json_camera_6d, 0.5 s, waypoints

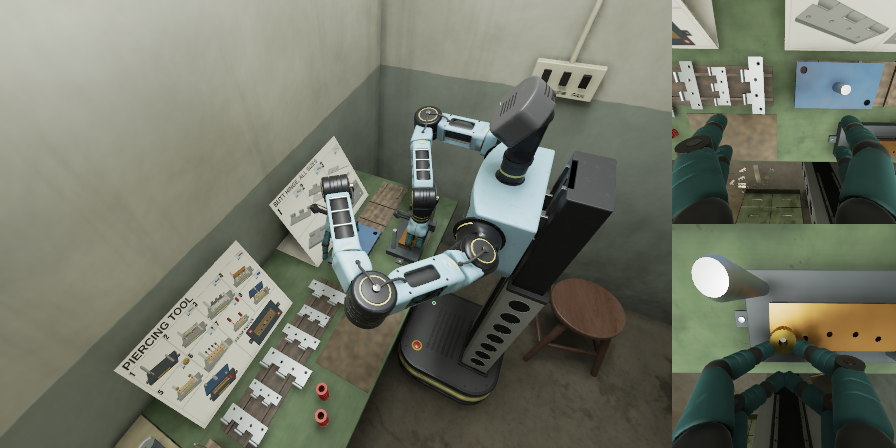R 285 66 1155, 9 65 75, 48 -69 54, 14, tips 17 -15 129, 19 15 130, -19 5 126, -19 -5 126. L 16 55 987, 7 65 75, 49 -68 54, 112, tips 19 66 131, 19 -66 131, -19 -66 131, -19 66 131. Base. Camera 1002, -8 -65 -75
{"right": {"position": [0.285, 0.066, 1.155], "rotation": [-0.873, -0.315, 0.373, 0.481, -0.687, 0.544], "gripper": 0.014, "thumb": [0.017, -0.015, 0.129], "index": [0.019, 0.015, 0.130], "middle": [-0.019, 0.005, 0.126], "ring": [-0.019, -0.005, 0.126]}, "left": {"position": [0.016, 0.055, 0.987], "rotation": [-0.867, -0.330, 0.373, 0.492, -0.681, 0.542], "gripper": 0.112, "thumb": [0.019, 0.066, 0.131], "index": [0.019, -0.066, 0.131], "middle": [-0.019, -0.066, 0.131], "ring": [-0.019, 0.066, 0.131]}, "base": [0.000, 0.000, 0.000]}

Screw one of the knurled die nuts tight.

{"right": {"position": [0.275, 0.069, 1.153], "rotation": [-0.610, -0.566, 0.555, 0.789, -0.500, 0.357], "gripper": 0.000, "thumb": [0.019, 0.014, 0.112], "index": [0.019, -0.027, 0.099], "middle": [-0.019, -0.025, 0.103], "ring": [-0.019, 0.025, 0.103]}, "left": {"position": [0.014, 0.055, 0.988], "rotation": [-0.867, -0.328, 0.375, 0.492, -0.681, 0.542], "gripper": 0.112, "thumb": [0.019, 0.066, 0.131], "index": [0.019, -0.066, 0.131], "middle": [-0.019, -0.066, 0.131], "ring": [-0.019, 0.066, 0.131]}, "base": [0.000, 0.000, 0.000]}
